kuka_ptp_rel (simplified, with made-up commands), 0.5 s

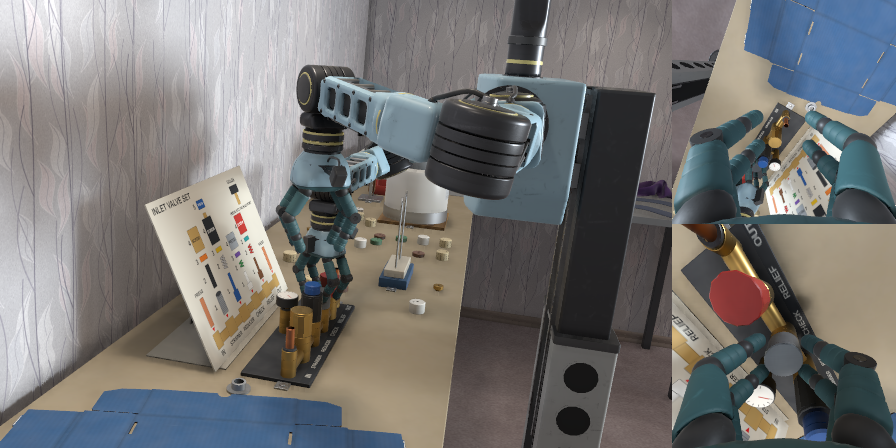R joints 61 15 -87 97 -119 89 111, 381 15 888, 0 -1 -100, -87 50 0, 35, tips 20 -26 130, 19 25 130, -19 24 130, -19 -25 130. L joints 86 87 -78 137 -84 96 81, 330 295 1078, 0 -1 -100, 86 51 0, 43, tips 18 30 131, 19 -29 131, -19 -30 131, -19 30 131. Torso joints 772. Base. Camera 112 1201 1348, 20 -95 -25, -97 -22 7

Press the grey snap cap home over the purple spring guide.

R: PTP_REL {A1 4.10, A2 4.24, A3 5.16, A4 12.84, A5 6.07, A6 8.57, A7 5.88}
R: GRIP(38.2)
R: SET_thumb({thumb_x -0.9, thumb_y 0.3, thumb_z 0.9})
R: SET_index({index_x 0.0, index_y -1.0, index_z 0.1})
R: SET_middle({middle_x 0.0, middle_y -2.0, middle_z 0.0})
R: SET_ring({ring_x 0.0, ring_y 1.6, ring_z 0.2})
L: PTP_REL {A1 -0.01, A2 0.00, A3 0.06, A4 0.07, A5 0.02, A6 0.02, A7 0.07}
L: GRIP(42.8)
